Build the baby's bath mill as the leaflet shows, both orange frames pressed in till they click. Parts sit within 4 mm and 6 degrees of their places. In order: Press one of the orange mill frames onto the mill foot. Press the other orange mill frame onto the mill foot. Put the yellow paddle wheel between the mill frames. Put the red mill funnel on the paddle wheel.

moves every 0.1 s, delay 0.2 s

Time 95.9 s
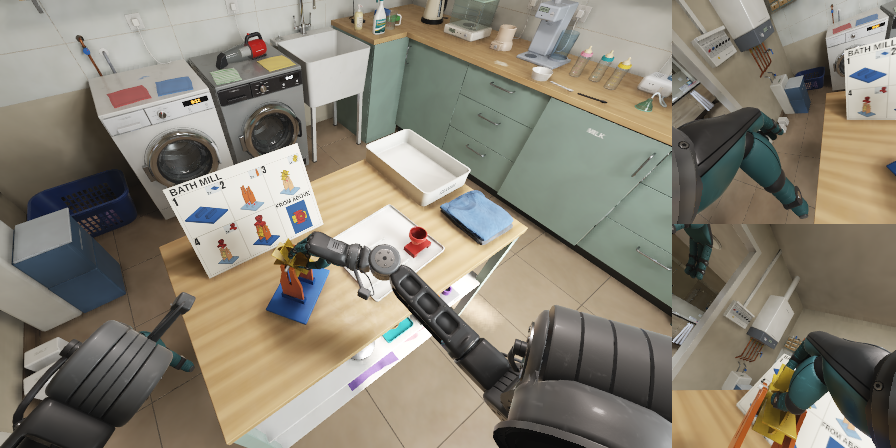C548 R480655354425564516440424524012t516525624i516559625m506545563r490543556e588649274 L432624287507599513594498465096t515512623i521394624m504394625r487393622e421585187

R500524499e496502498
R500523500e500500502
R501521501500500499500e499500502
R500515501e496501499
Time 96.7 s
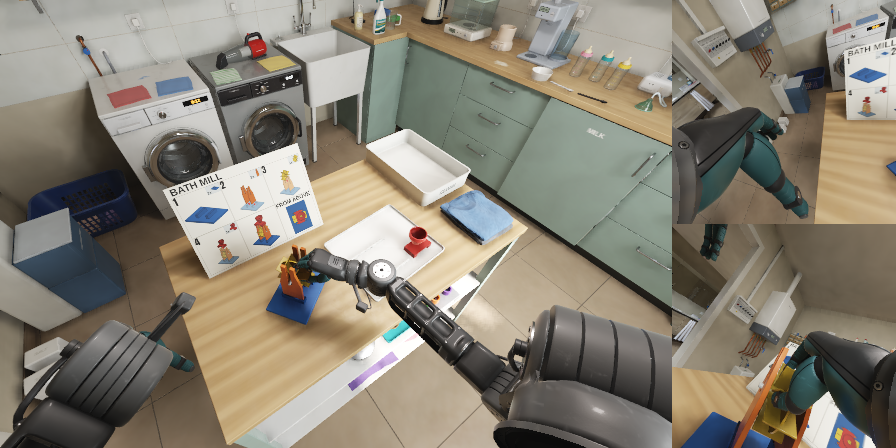C548 R480672354425564516440424525011t515526624i516560625m506545563r490543556e586649274 L432624287507599513594498465096t515512623i521394624m504394625r487393622e421585187

hold
hold
hold
Rt501504499i501496499
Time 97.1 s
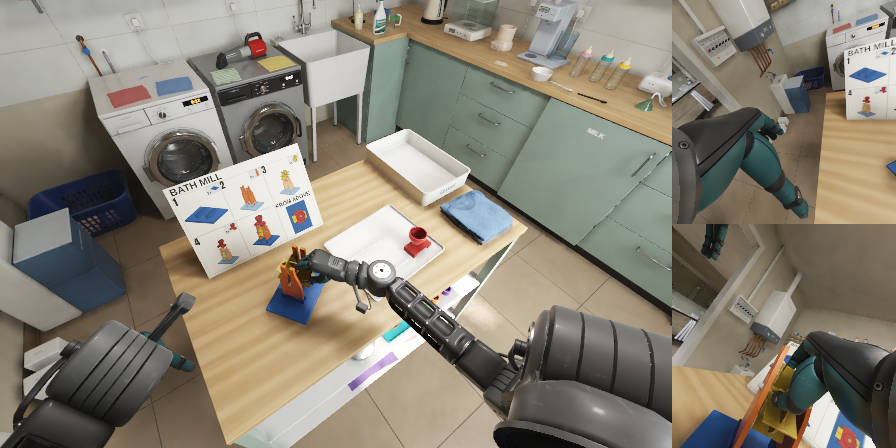C548 R480672354425565516440424525011t515526624i516560625m506545563r490543556e587649275 L432624287507599513594498465096t515512623i521394624m504394625r487393622e420585187

Rt501500500i500499500
Rt500498500i500502500
Rt499496500i499504500
Rt499490500i499515500m500500502r500499502
Rt500488500i500516500m500499505r500499505
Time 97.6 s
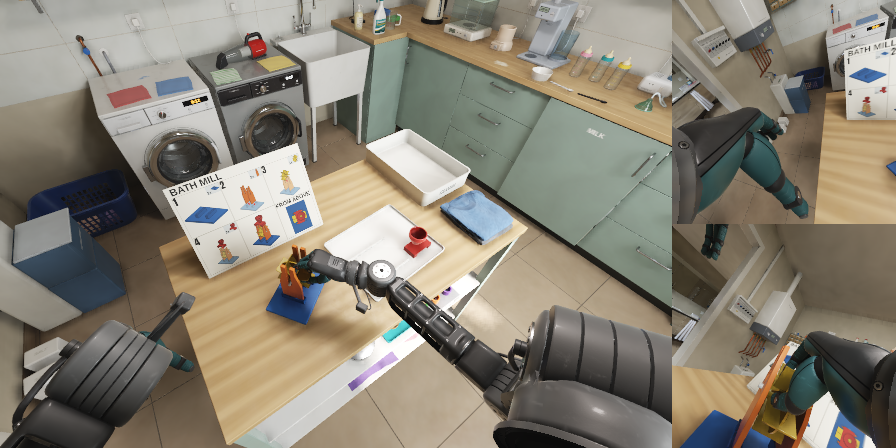C548 R480672354425565516440424524013t516525624i516560625m506545563r490543556e587649275 L432624287507599513594498465096t515512623i521394624m504394625r487393622e421585187

Rt500493500i500512500m500499504r500499506
Rt500499500m500499507r500499506
Rt500502500m500500506r500499505
Rm500500505r500499504
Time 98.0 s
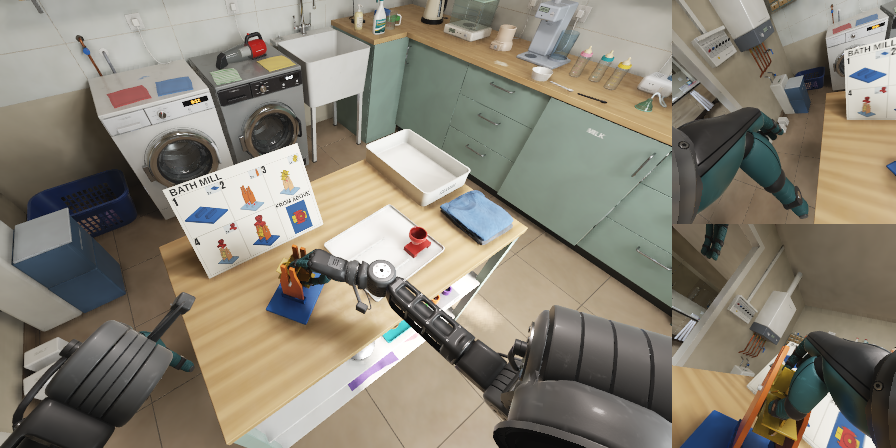C548 R480672354425565516440424524032t515513624i515576625m506544567r490542560e587649275 L432624287507599513594498465096t515512623i521394624m504394625r487393622e420585187

Rm500500503
hold
hold
R502498500t500488500i500513500
R505496499t500480500i500521500
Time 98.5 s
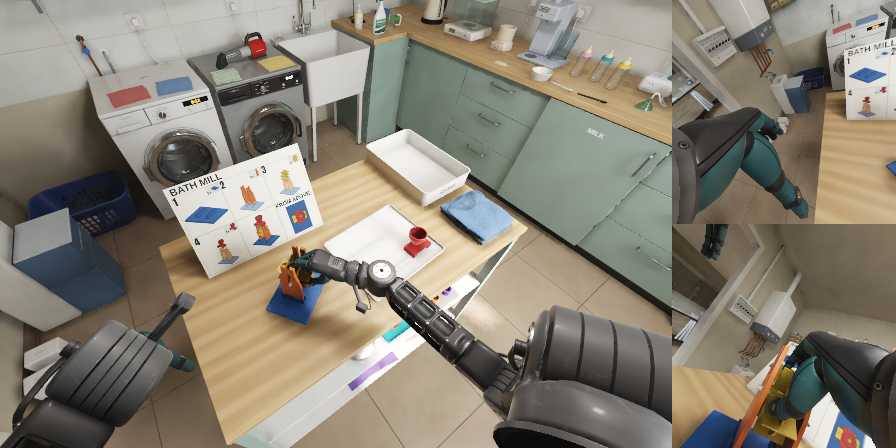C548 R480672354425565516440424524030t515515624i515577625m506543574r490540566e587649275 L432624287507599513594498465096t515512623i521394624m504394625r487393622e420585187

R510492498
R514488497t500490500
R519481496
R523474496
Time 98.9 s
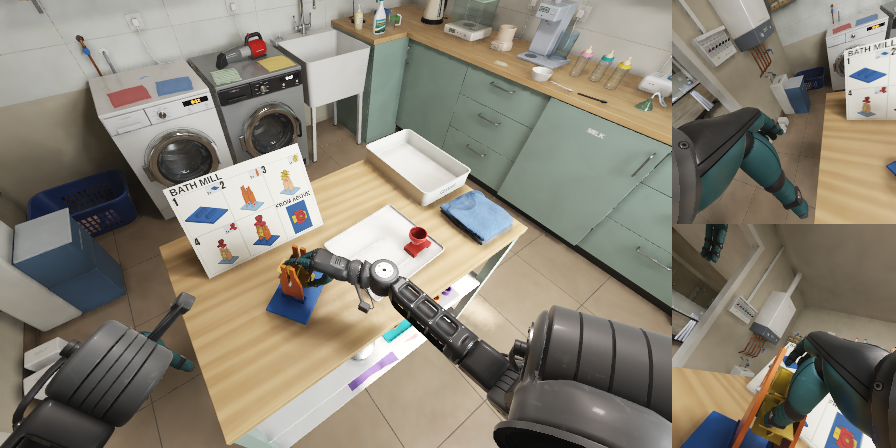C548 R481671354425565516440424525052t515501624i515594626m506543574r490540566e589648274 L432624287507599513594498465096t515512623i521394624m504394625r487393622e421585187

R526467497500500499500
R528465499501501498500e535481501
R529472504501504495500
R530484510501507491500
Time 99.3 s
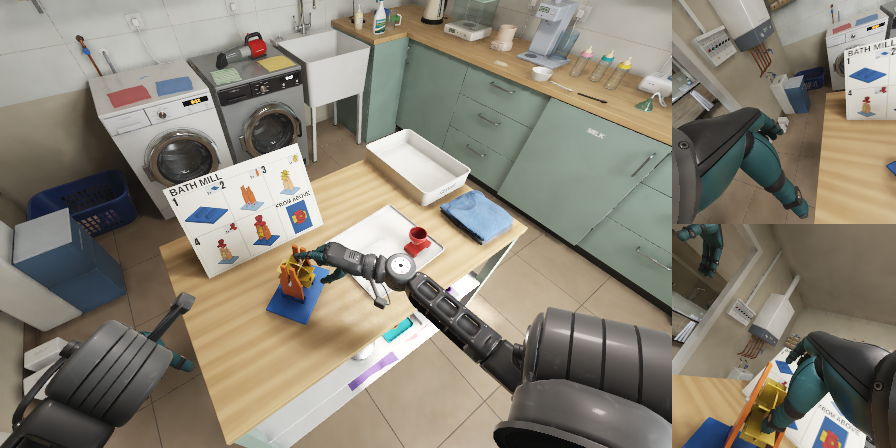C548 R491660352426565516439425525061t515495624i515598625m506543574r490540566e600644273 L432624287507599513594498465096t515512623i521394624m504394625r487393622e420585187

R530496516502509488500
R530503520502510486500
R529506521502511486500
R529506522503511485500
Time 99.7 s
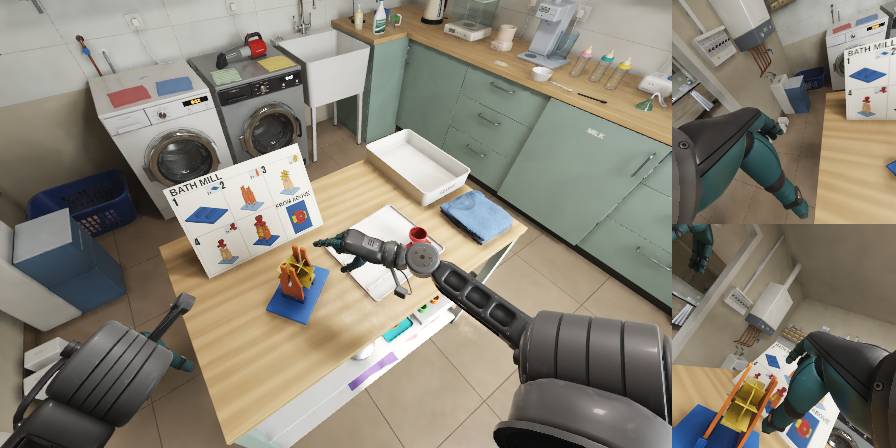C548 R504653356436573523433432529061t515495624i515598625m506543574r490540566e615634276 L432624287507599513594498465096t515512623i521394624m504394625r487393622e420585187

R529507521503511485500
R530508522502511485500
R530509522502512485500
R530509523502512484500
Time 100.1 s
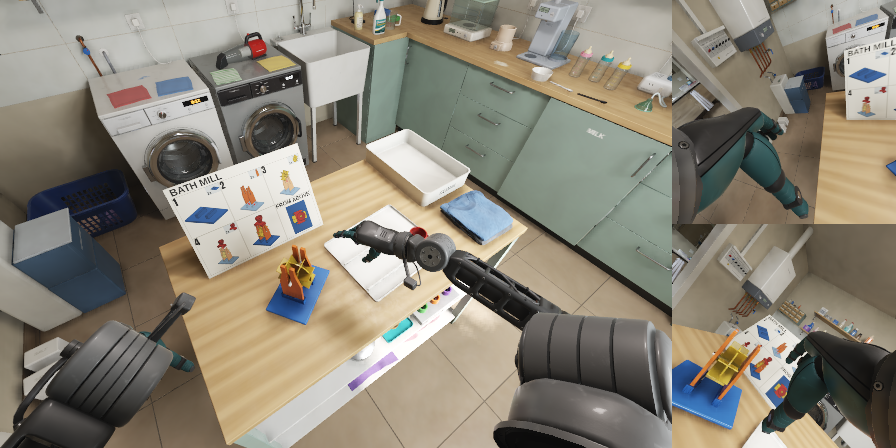C548 R517656365457583534425446538061t515495624i515598625m506543574r490540566e620628278 L432624287507599513594498465096t515512623i521394624m504394625r487393622e420585187

R530509522502512484500
R530508523503511484500
R529509523503511484500
R529510523502511484500
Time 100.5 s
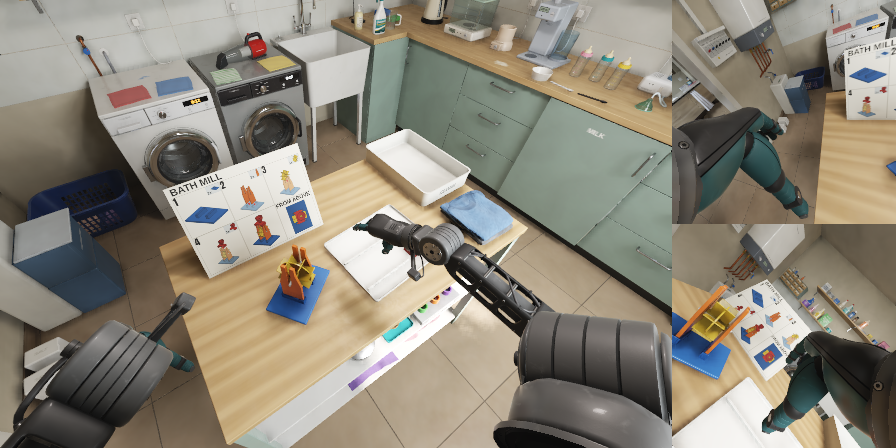C548 R531660375482589542422461550061t515495624i515598625m506543574r490540566e616633275 L432624287507599513594498465096t515512623i521394624m504394625r487393622e421585187

R529510522502512484500
R529511523503511484500e485511505
R529515522503511485500e484510506
R529517522502511485500
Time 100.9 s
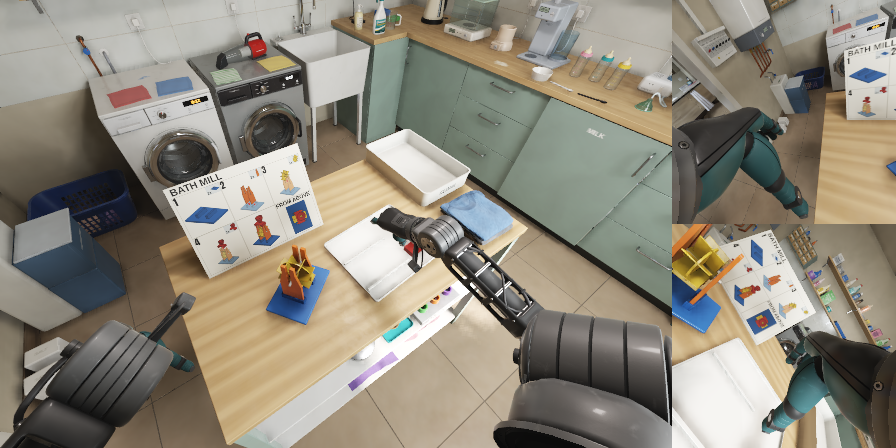C548 R544664385509589545424477561061t515495624i515598625m506543574r490540566e611636277 L432624287507599513594498465096t515512623i521394624m504394625r487393622e421585187

R528520522502511485500
R526521522502510486500
R522520518502509487500
R518516514502507490500
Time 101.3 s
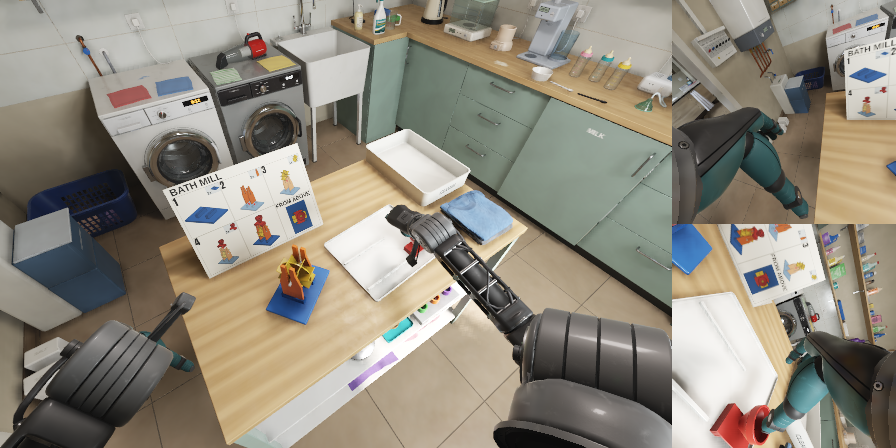C548 R557670394535583544431490572061t515495624i515598625m506543574r490540566e605640280 L432624288507599513594498465096t515512623i521394624m504394625r487393622e421585187

R512511509501504493500
R507507505501502496500
R503503503501501498500
hold
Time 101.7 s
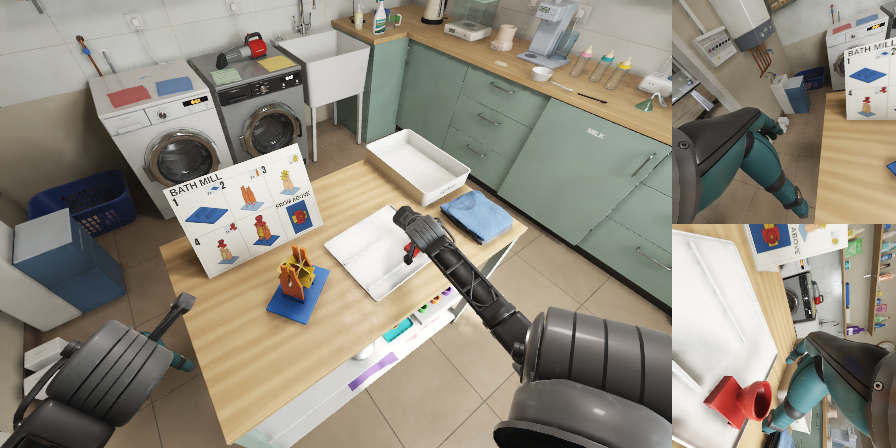C548 R566677400551575541438499579061t515495624i515598625m506543574r490540566e601642283 L432624287507599513594498465096t515512623i521394624m504394625r487393622e421585187

hold
hold
R502502500t500505500i500494500
R504504499500501500500
R507508498t500505500i500495500
